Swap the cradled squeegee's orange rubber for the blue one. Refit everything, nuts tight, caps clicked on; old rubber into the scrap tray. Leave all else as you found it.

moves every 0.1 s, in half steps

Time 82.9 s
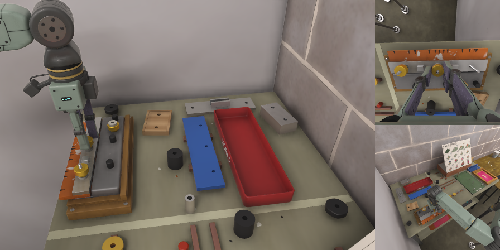C536 R443599380500600500489500599026e360539344

hold
R500500500500548500510
R500500500500594500506e496532512
R500500500500610500500
R500500500500610500500
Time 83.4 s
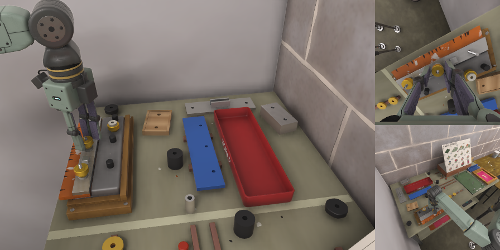C536 R443599380500600500543500590032e359544346

R500500500500614500500
R500500500500612500500
R500500500500614500500
R500502500500612500500
R501500502500610500500
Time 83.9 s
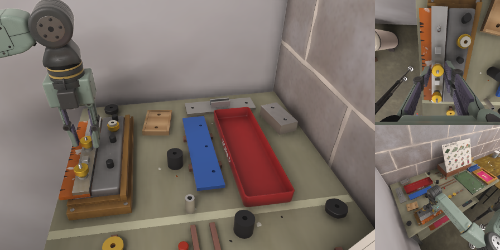C536 R443599380500600500600500506032e359550348

R501500502500614500500
R500500500500612500500
R500500500500614500500e499510503
R500500500500612500500e497496499
R500500500500612500500
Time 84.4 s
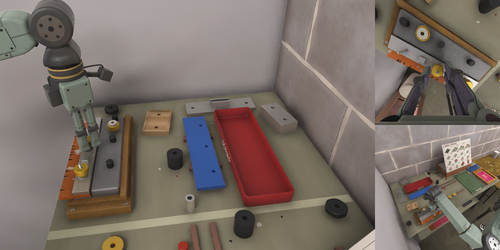C536 R443599380500600500552500415032e359554349

R500500500500610500500
R501502502500610500500e499496498
R501500502500614500500
R500498500500612500500e498506501
R502500499500612500500
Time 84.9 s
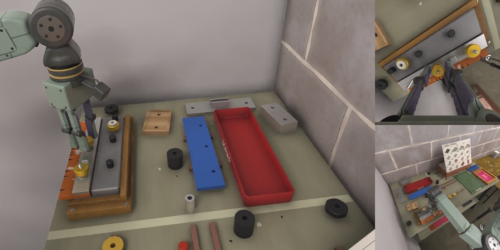C536 R443599380500600500451500413032e360555350

R502500499500614500500e499488496
R499500498500612500500
R499500498500612500500
R500502500500612500500e501504502
R500500500500612500500e499486496
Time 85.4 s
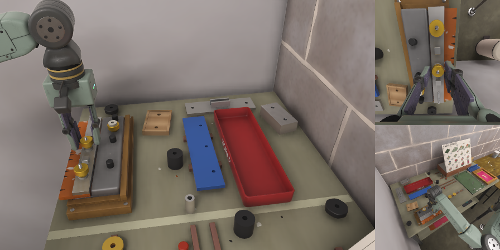C536 R443599380500600500400500500032e360555350

R500498500500614500500
R500500500500610500500
R500502500500612500500
R499500498500604500500
R499500498500568500500
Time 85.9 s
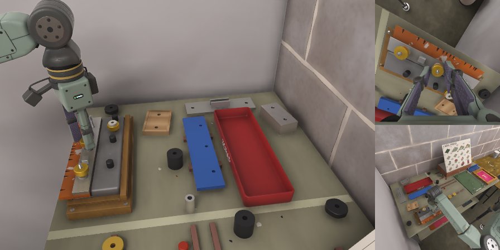C536 R443599380500600500450500587032e360558350

R500500500
hold
hold
R500500500501452502486
R500500500500406500500
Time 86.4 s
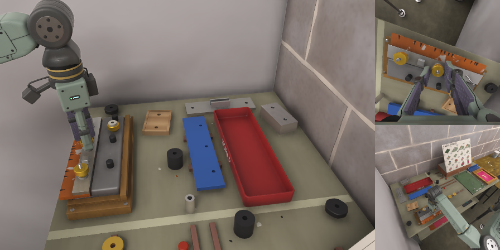C536 R443599380500600500455500589032e360557350

R502500499500388500500
R501500502500386500500
R500500500500386500500
R500500500500386500500
R500500500500386500500
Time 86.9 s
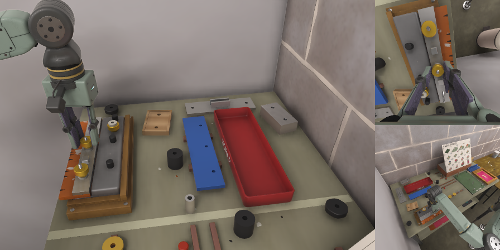C536 R443599380500600500400500495026e359552349

R500500500500388500500
R500500500500388500500
R500500500500388500500e501468489
R500500500500386500500
R500500500500386500500
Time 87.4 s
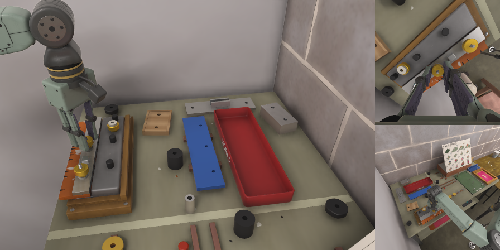C536 R443599380500600500457500410026e359544346

R500500500500388500500e500500500
R500500500500390500500
R500500500500388500500e496506501
R500500500500388500500e498504501
R500500500500388500500e499494498
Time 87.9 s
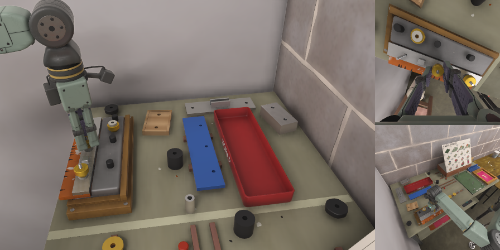C536 R443599380500600500557500418026e359544346

R500500500500388500500e498504501
R500500500500390500500
R500500500500386500500e499508503
R500500500500386500500e499506503
R500500500500388500500
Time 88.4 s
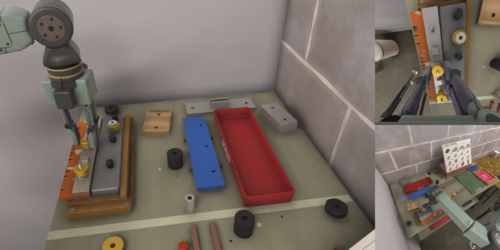C536 R443599380500600500599500511026e359544346

R499500498500388500500e500500500
R500500500500390500500e499506503
R500502500500388500500e499510504
R502500499500388500500e501504502
R502498499500390500500
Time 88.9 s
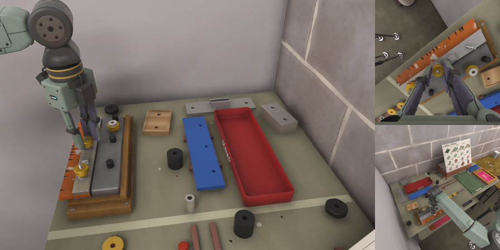C536 R443599380500600500539500592026e359544346

R500498500500394500500
R500494500500434500500
R500492500500476500500
R500490500
R500492500
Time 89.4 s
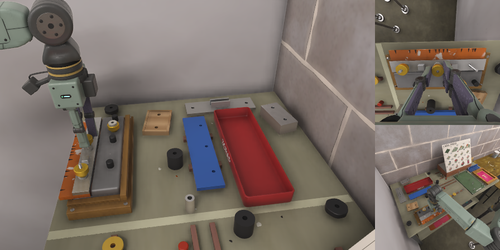C536 R443597380500600500489500599026e360540344

R500494500
hold
hold
hold
R500490500500516500490
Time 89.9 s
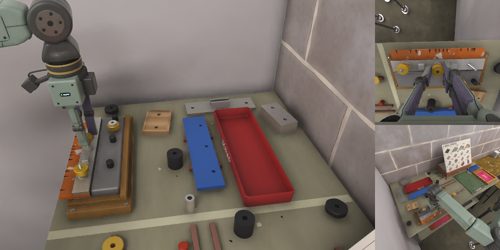C536 R443596380500600500491500600026e360539344

R500480500500536500500
R500476500500566500500e500516506
R500478500500592500500
R504484499500604500500
R509490497501604502500
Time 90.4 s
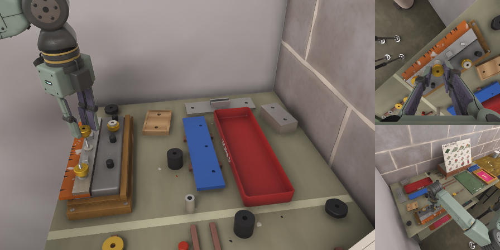C536 R443591380500600500561500579026e360543346

R518492496501608502500
R521496495500608500500
R525500494500606500500
R525502494500606500500
R528504495500608500500
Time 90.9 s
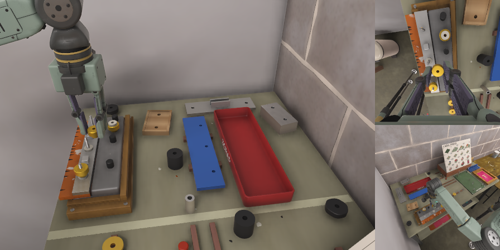C536 R450590378500600500599500489026e366548349

R528508495500606500500e522510508
R528514495500606500500e518504504
R523514494500606500500e519510506
R518512496500606500500
R511510496500600500500e508508504
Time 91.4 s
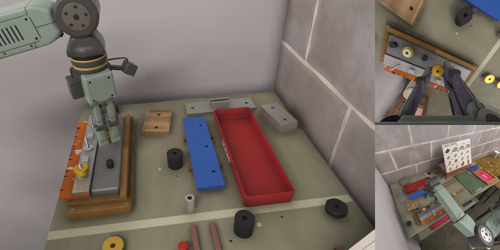C536 R456594377500600500545500411026e371552351

R506522498499576498500e497496499
R502532499499550498500e494502500
R500530500500524500500
R500522500
R500512500
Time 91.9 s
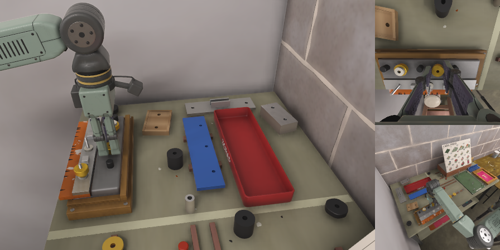C536 R456601377500600500514500401026e371553352

R498506501
hold
R500502500
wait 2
R500500500500500500510
hold
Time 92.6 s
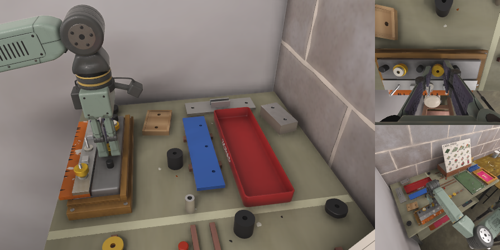C536 R456601377500600500514500401027e371554352

hold
hold
hold
hold
R500494500
R500482500
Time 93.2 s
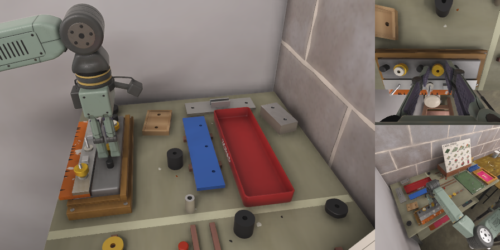C536 R456600377500600500514500401036e371554352

R486472503
R461466509
R442472515500500500493
R438486517
R453502512
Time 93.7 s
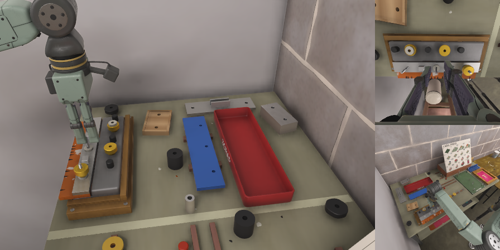C536 R444594380500600500514500401029e362551349

R479512505
R496514501
hold
hold
hold
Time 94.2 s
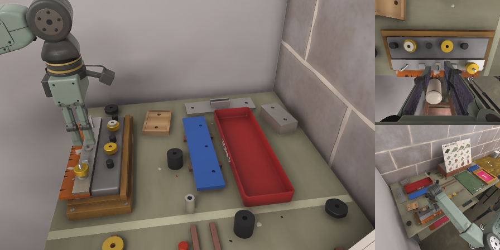C536 R443596380500600500514500401029e360552349

R502516499
R502532499
R500534500
R500526500
R500514500
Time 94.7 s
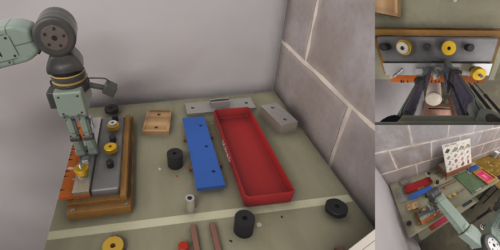C536 R443603380500600500514500401029e359555350

R500506500
hold
R500502500
R500502500500500500487
hold
hold
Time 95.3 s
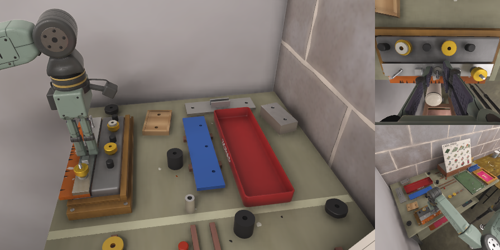C536 R443603380500600500514500401025e359555350

hold
hold
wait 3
R500492500
R500484500
R500472500
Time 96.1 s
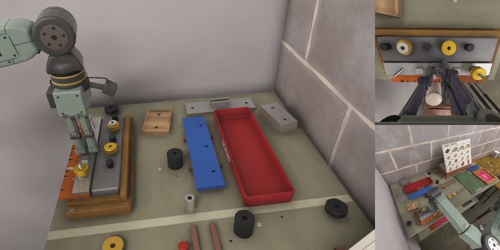C536 R443602380500600500514500401018e359555349

R500464500
R500464500
R504470499
R527482493
R551490487
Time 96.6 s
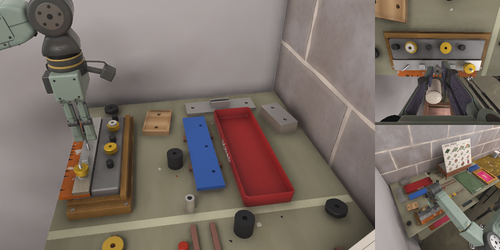C536 R445594380500600500514500401018e362550349

R561502486
R557512487
R535522492
R514526497
R500520500
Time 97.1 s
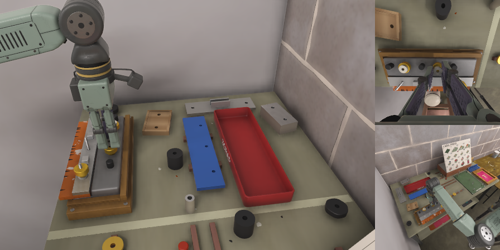C536 R457597377499600500514500401018e372551351

R498512501
hold
R500502500
hold
hold
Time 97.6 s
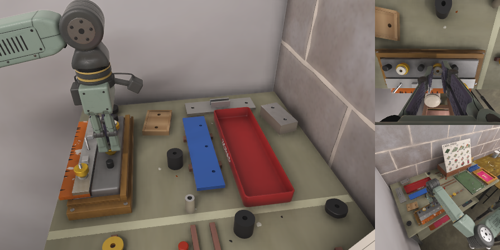C536 R456599377500600500514500401018e371552351

R500500500500500500511
hold
hold
hold
R500494500
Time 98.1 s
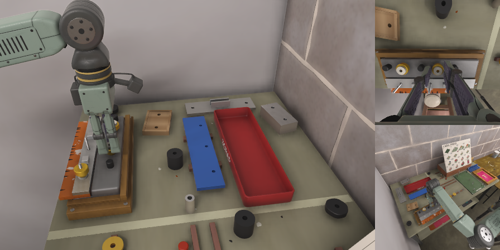C536 R456599377500600500514500401030e371552351

R500484500
R499476498500508500507
R496472495500524500500
R494476487500550500500
R489486480500580500500
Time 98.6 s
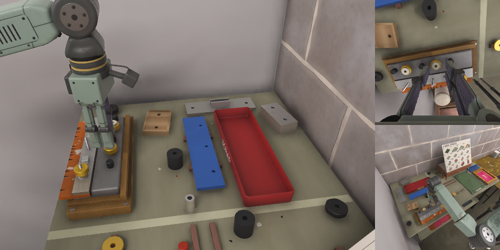C536 R456593376500600500494500400036e371550351

R486494477500600500500e482498496
R485496475500604500500e479494494
R485496475500604500500e485506499
R485496475500604500500e484496495
R486498477500606500500e483492493
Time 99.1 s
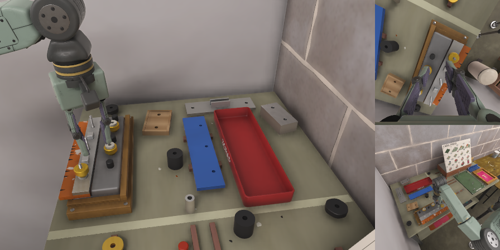C536 R451592368500600501409501458036e365550350

R487498475499606503500e487504498
R485500475499604503500e486498496
R486500477500606500500e481494494
R485498475500606500500e482506498
R485500475498606501500e483496493
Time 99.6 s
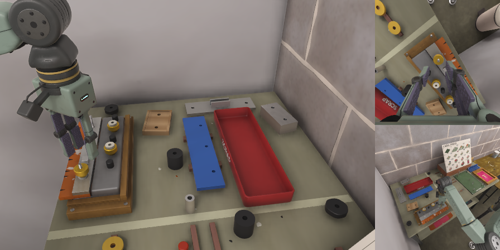C536 R447591361500600500416500554036e361550349

R489502479498606501500e486502496
R493500485500604500500e495518504
R496504493500590500500
R499512496500562500500
R500512500500536500500
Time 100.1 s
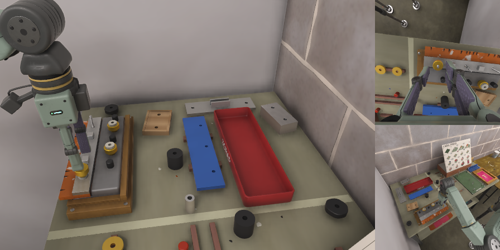C536 R446593359500600500479500598036e359554349

R500508500
R500504500
hold
hold
R498514501
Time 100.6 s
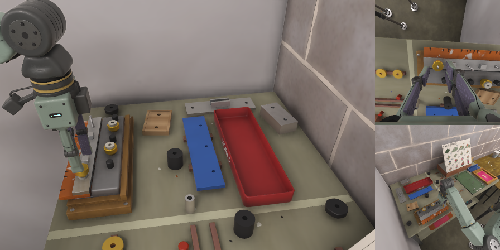C536 R446594359500600500481500598037e359555349

R496526501
R498528501
R500520500
R500510500
R500506500500500500481
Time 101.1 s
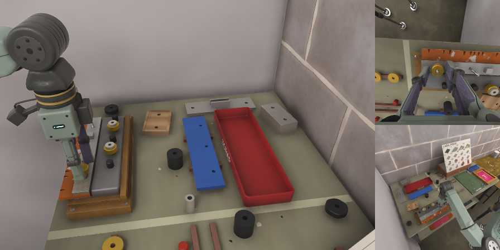C536 R446600359500600500481500598037e358558350

hold
hold
hold
hold
hold
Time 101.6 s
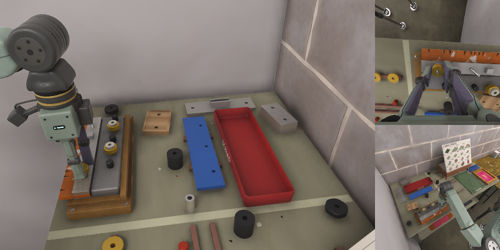C536 R446600359500600500481500598026e358559350

hold
hold
R500500500500492500500
R500500500500454500500
R500500500500412500500
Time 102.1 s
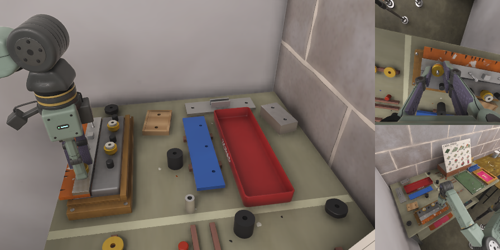C536 R446600359500600500459500591026e358558350

R500500500500390500500
R500500500500386500500
R500500500500388500500
R500500500500390500500
R500500500500386500500e497460486
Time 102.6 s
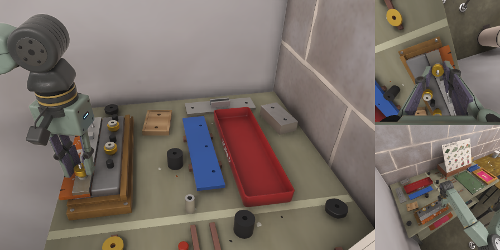C536 R446600359500600500400500509026e357550347

R500500500500386500500
R500500500500388500500e499474490
R500500500500388500500e499494498
R500500500500386500500e498504501
R500500500500388500500e499506503
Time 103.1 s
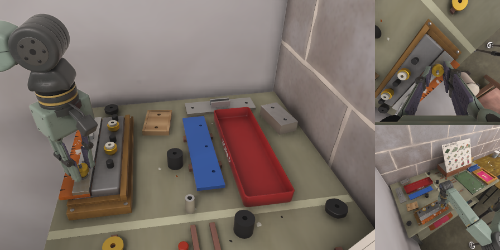C536 R446600359500600500435500424026e357544345

R500500500500386500500
R500500500500390500500e498502501
R499500498500390500500
R499500498500388500500e498506501
R499500498500386500500e498504501
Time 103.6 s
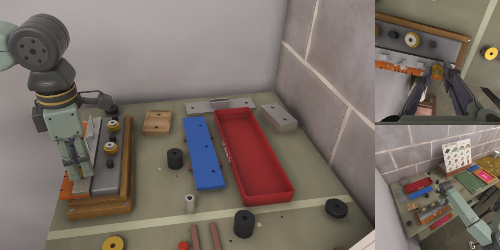C536 R445600359499600500546500411026e357544345

R500500500500388500500e498502501
R499500498500390500500e498500501
R499500498500386500500e499496498
R499500498500388500500e498504501
R500500500500388500500e498504501
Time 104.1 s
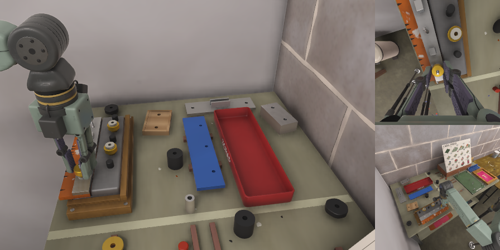C536 R445600359500600500600500496026e356544345

R500500500500390500500e501504502
R500500500500388500500e499494498
R500500500500388500500e498504501
R500500500500386500500e499498498
R500500500500388500500
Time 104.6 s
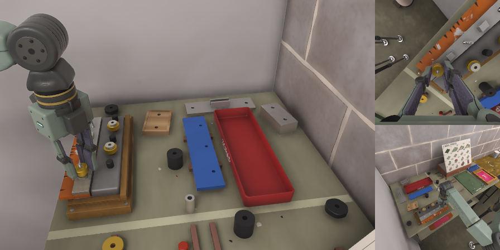C536 R445600359500600500552500586026e356544345

R500500500500396500500
R500500500500436500500
R500500500500476500500
hold
hold
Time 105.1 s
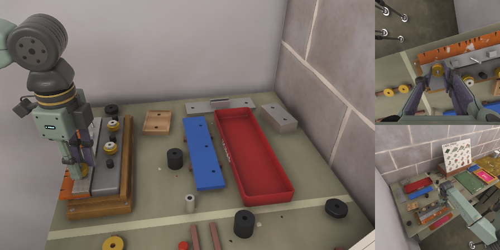C536 R445600359500600500515500599026e356538343

R500500500500550500510e499524511
R500500500500600500506
R500500500500618500500
R500500500500620500500
R500500500502618499500
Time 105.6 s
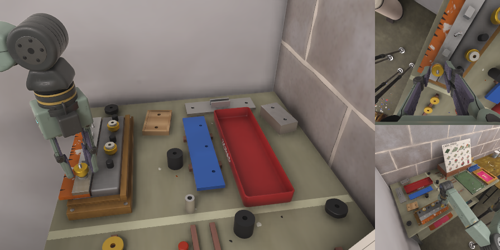C536 R445600359500600500588500547032e356547346

R500502500500620500500e501542515
R500500500501618502500
R500500500500620500500
R500500500500618500500e500502500
R501500502500618500500
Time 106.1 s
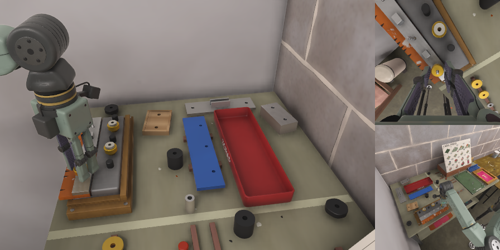C536 R445600359500600500582500442032e357554349

R501500502500620500500e499492498
R500502500500620500500
R500500500502616499500e501506502
R502500499500618500500e499492498
R500500500500618500500
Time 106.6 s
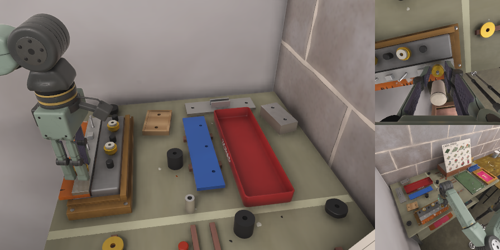C536 R446600359500600500483500402032e357554349

R500500500500616500500e500500500
R500500500500618500500e499494498
R500498500500616500500
R500500500500618500500e499496498
R500502500500620500500
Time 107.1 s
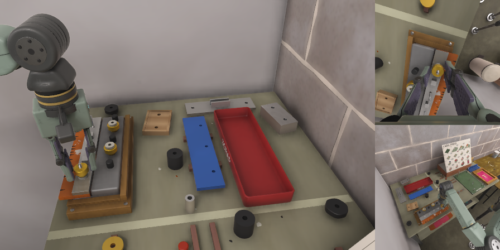C536 R446600359500600500404500473032e357554349

R499500498500618500500e500500500
R502500499500618500500e499492498
R500500500500618500500
R499500498500600500486e501506502
R500500500500520500500
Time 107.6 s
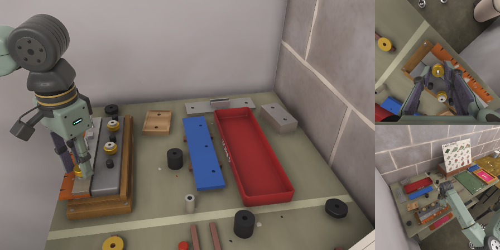C536 R446600359500600500423500564028e357555349

R500498500500432500500
R500500500500390500500e496462487
R500500500500382500500
R500500500500384500500
R500500500500384500500
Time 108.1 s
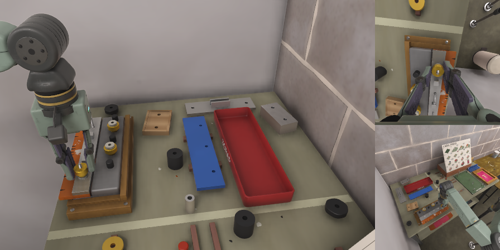C536 R446600359500600500406500467026e356545346

R500500500500382500500e501490497
R500500500500380500500e501502502
R500500500500382500500e501506502
R500500500500384500500e500502500
R500500500500384500500e499506503
